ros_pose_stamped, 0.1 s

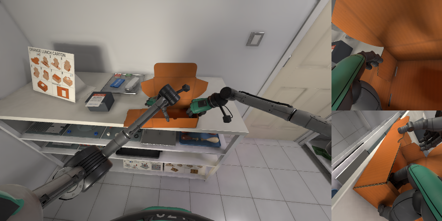R 550 -125 940, 34 2 -94, -5 100 0, 11, tips 14 31 124, 23 58 124, 6 58 124, -10 43 53, -23 41 50. L 538 63 974, 6 -2 -100, -78 -63 -4, 96, tips 15 24 116, 20 -117 117, 4 -118 118, -13 -119 115, -28 -116 94. Base. Head 3 43. Camera 90 6 1426, 71 4 -70, 6 -100 0
right_pose: {position: {x: 0.5499, y: -0.1254, z: 0.9399}, orientation: {x: -0.026, y: 0.985, z: 0.004, w: 0.170}}
right_gripper: {position: 0.0115}
right_thumb: {thumb_x: 0.0136, thumb_y: 0.0314, thumb_z: 0.1235}
right_index: {index_x: 0.0234, index_y: 0.0578, index_z: 0.1240}
right_middle: {middle_x: 0.0062, middle_y: 0.0579, middle_z: 0.1239}
right_ring: {ring_x: -0.0100, ring_y: 0.0432, ring_z: 0.0532}
right_little: {little_x: -0.0226, little_y: 0.0414, little_z: 0.0503}
left_pose: {position: {x: 0.5384, y: 0.0627, z: 0.9744}, orientation: {x: -0.901, y: 0.432, z: -0.030, w: 0.005}}
left_gripper: {position: 0.0960}
left_thumb: {thumb_x: 0.0145, thumb_y: 0.0243, thumb_z: 0.1161}
left_index: {index_x: 0.0203, index_y: -0.1174, index_z: 0.1167}
left_middle: {middle_x: 0.0039, middle_y: -0.1181, middle_z: 0.1181}
left_ring: {ring_x: -0.0126, ring_y: -0.1186, ring_z: 0.1147}
left_little: {little_x: -0.0281, little_y: -0.1156, little_z: 0.0937}
base: {forward: 0.0000, left: 0.0000, turn_left: 0.000}
head: {pan: 0.058, tilt: 0.752}

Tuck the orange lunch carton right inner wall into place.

right_pose: {position: {x: 0.5492, y: -0.1277, z: 0.9277}, orientation: {x: -0.025, y: 0.987, z: 0.004, w: 0.161}}
right_gripper: {position: 0.0362}
right_thumb: {thumb_x: 0.0145, thumb_y: 0.0188, thumb_z: 0.1237}
right_index: {index_x: 0.0235, index_y: 0.0711, index_z: 0.1250}
right_middle: {middle_x: 0.0063, middle_y: 0.0714, middle_z: 0.1250}
right_ring: {ring_x: -0.0100, ring_y: 0.0411, ring_z: 0.0617}
right_little: {little_x: -0.0217, little_y: 0.0399, little_z: 0.0549}
left_pose: {position: {x: 0.5404, y: 0.0626, z: 0.9675}, orientation: {x: -0.903, y: 0.430, z: -0.021, w: -0.005}}
left_thumb: {thumb_x: 0.0159, thumb_y: 0.0232, thumb_z: 0.1168}
left_index: {index_x: 0.0193, index_y: -0.1104, index_z: 0.1208}
left_middle: {middle_x: 0.0048, middle_y: -0.1177, middle_z: 0.1188}
left_ring: {ring_x: -0.0127, ring_y: -0.1186, ring_z: 0.1148}
left_little: {little_x: -0.0278, little_y: -0.1151, little_z: 0.0934}
